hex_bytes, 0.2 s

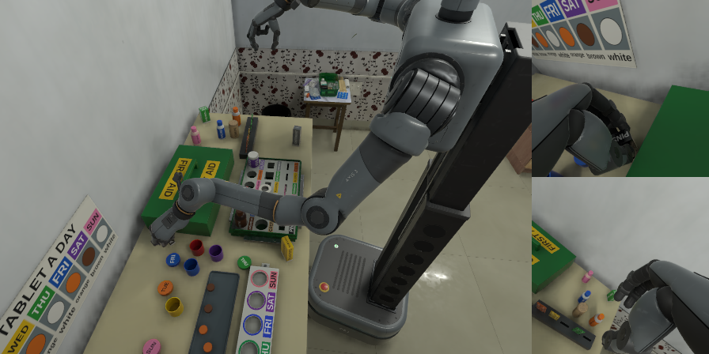R -14 432 1036, 0 100 0, -100 0 10, 44, tips 17 17 123, 26 76 124, 6 77 124, -13 40 66. L -329 782 502, -22 95 22, 72 1 69, 15, tips 17 -28 123, 25 -60 124, 6 -60 125, -13 -40 67. Base. Camera 833, -2 73 69, 100 2 0

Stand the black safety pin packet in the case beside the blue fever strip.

8008008008008008008D0800800800800800800800800800800800800800800800800800800FEE80B7CA7F28008197F88008247EF8008007F3800800800
